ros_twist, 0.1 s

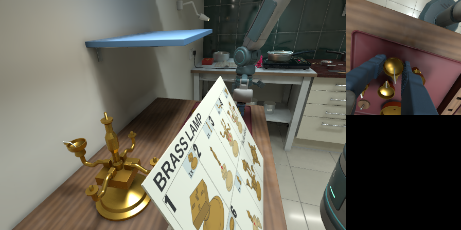R 492 -246 29, 0 0 -100, -26 96 0, 42. Base. Camera 300 524 412, 53 -72 -45, -82 -57 -5

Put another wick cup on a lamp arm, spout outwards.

twist: {linear: {x: 0.015, y: 0.017, z: 0.142}, angular: {x: -0.03, y: -0.05, z: 0.37}}
gripper: {position: 0.032}
cmd_vel: {linear: {x: 0.000, y: 0.000}, angular: {z: 0.00}}
